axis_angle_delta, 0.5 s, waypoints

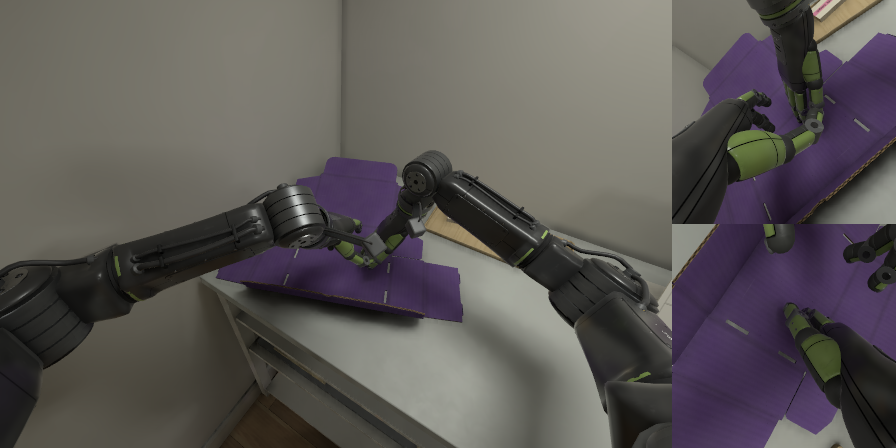R 484 -284 42, -22 -42 -88, 46 75 -47, 29, tips 55 104 74, 27 143 97, 5 154 102, -18 145 97, -40 123 85. L 465 -127 111, -1 0 -100, -77 64 0, 41, tips 71 -62 99, 21 -131 107, 3 -105 127, -14 -75 119, -24 -52 95. Base. Head -15 44. Camera 101 -22 572, 70 -19 -69, -26 -96 0

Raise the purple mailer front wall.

right position: -0.8 -0.5 -0.8; rotation: -0.66 0.72 0.20 5.0; gripper: 1.4; index: 0.0 0.1 -0.1; middle: 0.6 -2.1 1.7; ring: 0.0 0.0 0.0; little: 0.0 0.0 0.0
left position: 0.0 0.0 0.0; gripper: 2.9; thumb: -1.5 -4.2 -2.4; index: 0.6 -1.2 -1.0; middle: 0.1 -4.8 -2.6; ring: -0.3 -6.9 -2.1; little: -1.5 -7.0 -0.9
base: 0.0 0.0 0.0
head: 0.1 0.0
